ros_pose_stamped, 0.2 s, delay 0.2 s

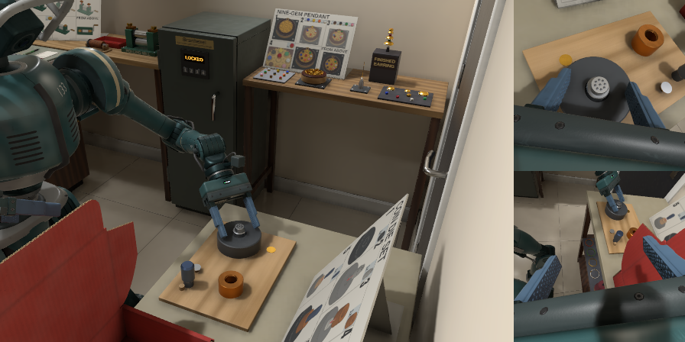R 300 -214 264, 27 81 -51, 91 -4 42, 110. L 504 142 60, 61 -47 -64, -61 -80 1, 74. Camera 865 -624 700, -34 80 -50, 92 40 3
right_pose: {position: {x: 0.2997, y: -0.2145, z: 0.2639}, orientation: {x: -0.555, y: -0.670, z: -0.461, w: 0.178}}
right_gripper: {position: 0.1100}
left_pose: {position: {x: 0.5042, y: 0.1416, z: 0.0597}, orientation: {x: 0.860, y: -0.287, z: 0.398, w: 0.139}}
left_gripper: {position: 0.0736}

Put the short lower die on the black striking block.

right_pose: {position: {x: 0.2999, y: -0.2144, z: 0.2639}, orientation: {x: -0.555, y: -0.670, z: -0.461, w: 0.178}}
left_pose: {position: {x: 0.5086, y: 0.1282, z: 0.0750}, orientation: {x: 0.858, y: -0.295, z: 0.395, w: 0.143}}
